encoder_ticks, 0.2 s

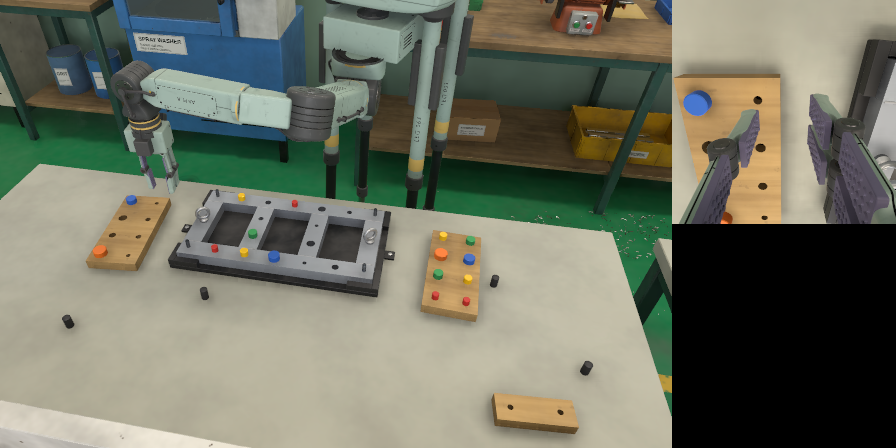R joints -15 109 86 94 71 93 78, 661 -290 89, -1 1 -100, -39 92 1, 39. Torso joints 572. Base. Camera 1337 519 806, -67 -35 -66, -47 88 1
1874,3286,3030,3114,2852,3104,2932,39,572,0,0,2048

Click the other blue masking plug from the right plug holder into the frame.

1977,3271,3065,2994,2877,3102,2955,39,572,0,0,2048
